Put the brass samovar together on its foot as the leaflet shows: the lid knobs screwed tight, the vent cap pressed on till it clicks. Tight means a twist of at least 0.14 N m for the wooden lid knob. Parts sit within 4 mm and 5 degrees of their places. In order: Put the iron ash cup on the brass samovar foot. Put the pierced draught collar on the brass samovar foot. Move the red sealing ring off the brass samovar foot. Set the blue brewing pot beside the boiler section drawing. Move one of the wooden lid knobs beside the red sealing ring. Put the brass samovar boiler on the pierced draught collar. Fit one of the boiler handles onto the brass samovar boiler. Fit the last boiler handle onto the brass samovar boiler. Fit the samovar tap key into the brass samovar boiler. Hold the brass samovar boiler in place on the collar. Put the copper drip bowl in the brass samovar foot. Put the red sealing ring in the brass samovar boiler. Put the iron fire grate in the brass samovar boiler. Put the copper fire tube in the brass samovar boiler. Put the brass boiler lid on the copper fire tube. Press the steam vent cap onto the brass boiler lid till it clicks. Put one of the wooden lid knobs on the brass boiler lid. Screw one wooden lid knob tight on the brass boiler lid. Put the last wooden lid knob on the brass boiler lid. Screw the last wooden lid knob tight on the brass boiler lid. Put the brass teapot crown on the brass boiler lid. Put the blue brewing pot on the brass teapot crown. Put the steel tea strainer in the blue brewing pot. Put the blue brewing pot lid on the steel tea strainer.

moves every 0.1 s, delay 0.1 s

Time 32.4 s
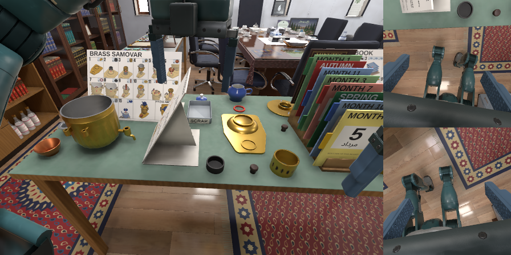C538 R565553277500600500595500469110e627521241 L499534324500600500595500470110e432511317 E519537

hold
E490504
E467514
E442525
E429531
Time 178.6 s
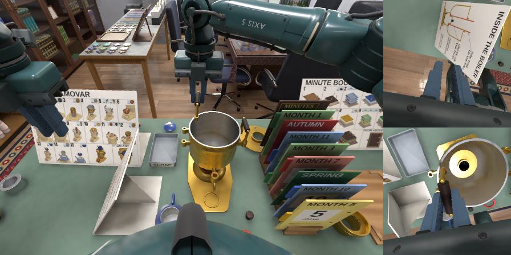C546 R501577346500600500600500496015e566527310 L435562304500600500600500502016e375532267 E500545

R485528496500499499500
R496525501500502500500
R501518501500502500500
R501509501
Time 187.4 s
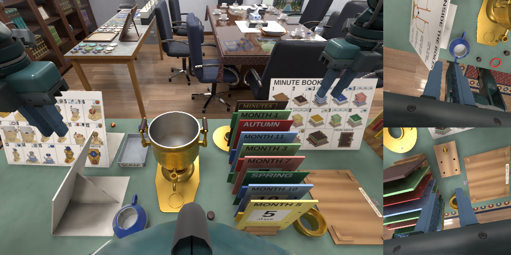C546 R587568344500600500600500500026e620529279 L435562304500600500600500502016e375532267 E500545

hold
hold
hold
R504505501
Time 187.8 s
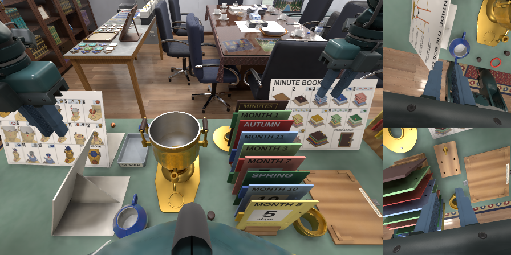C546 R587568344500600500600500500026e621529279 L435562304500600500600500502016e375532267 E500545

R508511502
R515522503
R521531505
R525539506
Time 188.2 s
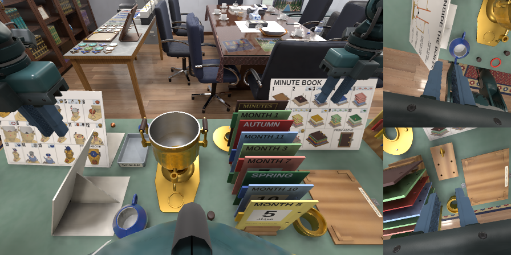C546 R592574345500600500600500500026e622531278 L435562304500600500600500502016e375532267 E500545

R525542508
R521546508
R514548508
R503549509
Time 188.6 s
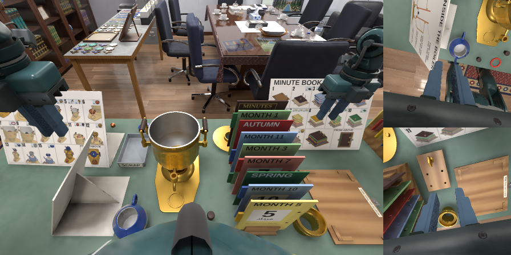C546 R602596349500600500600500500026e623539277 L435562304500600500600500502016e375532267 E500545

R492549509
R482547508e490512514
R476544508
R475539508
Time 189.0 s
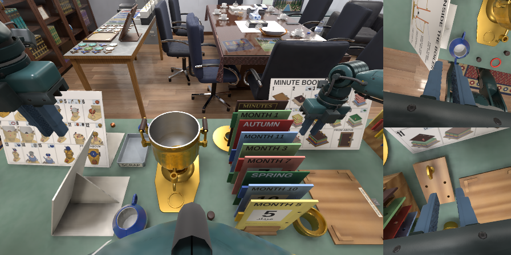C546 R597613352499600500600501500026e620543281 L435562304500600500600500502016e375532267 E500545

R477535506500500499500
R483525504
R489515502
R495506501
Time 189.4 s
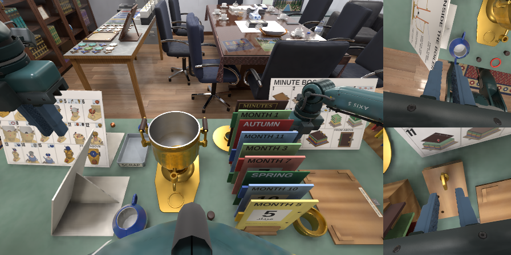C546 R588627354500600500600500500026e614549287 L435562304500600500600500502016e375532267 E500545

hold
R500500500
hold
R500501500
R500505500
R500510500
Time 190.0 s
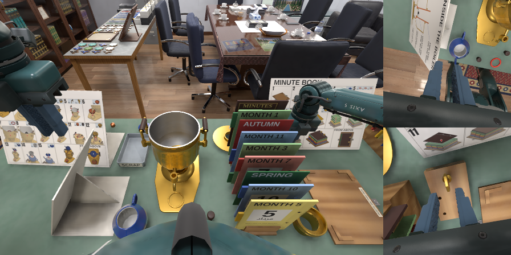C546 R587628354500600500600500500026e613550288 L435562304500600500600500502016e375532267 E500545

R501517500500499500500
R500522500
R500524500
R500522501
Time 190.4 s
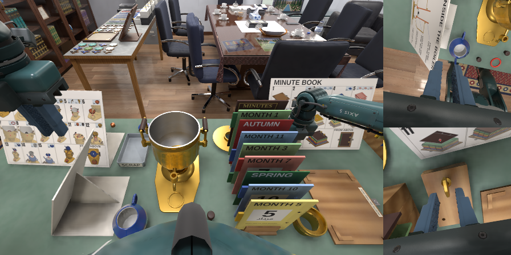C546 R587634354500600500600500501026e612553289 L435562304500600500600500502016e375532267 E500545

R500517500
R499511500
R500505500
hold
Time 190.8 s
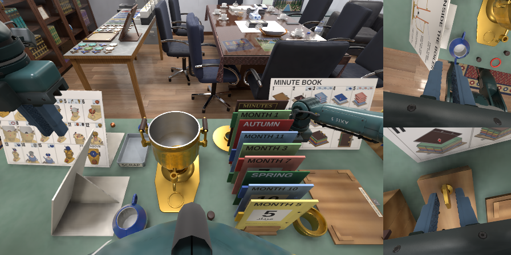C546 R587642354500600500600500501026e610556290 L435562304500600500600500502016e375532267 E500545

hold
R500500500500500500474
hold
hold
